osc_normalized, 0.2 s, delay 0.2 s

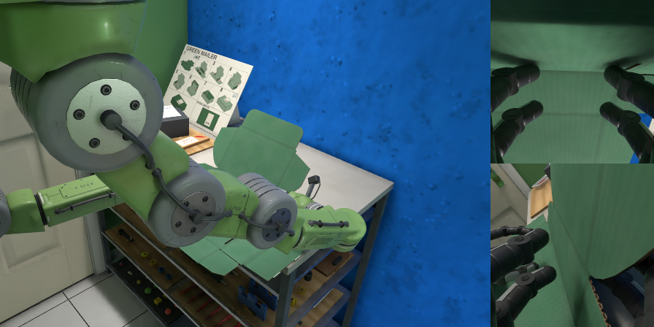R 636 -116 892, 32 93 -18, 79 -36 -50, 34, tips 18 -26 146, 18 24 146, -18 26 146, -18 -23 146. L 580 58 850, 84 -14 -52, 16 99 -1, 52, tips 18 33 147, 18 -35 147, -18 -34 147, -18 34 147. Base. Camera -123 -512 1459, 74 47 -49, 56 -82 6

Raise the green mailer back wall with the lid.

[0.000, 0.000, 0.000, 0.000, 0.000, 0.000, 0.18, 0.000, 0.000, 0.000, 0.000, 0.000, 0.000, 0.000, 0.000, 0.000, 0.000, 0.000, 0.000, 0.000, 0.000, 0.000, 0.000, 0.000, 0.000, 0.10, 0.000, 0.000, 0.000, 0.000, 0.000, 0.000, 0.000, 0.000, 0.000, 0.000, 0.000, 0.000, 0.000, 0.000, 0.000]
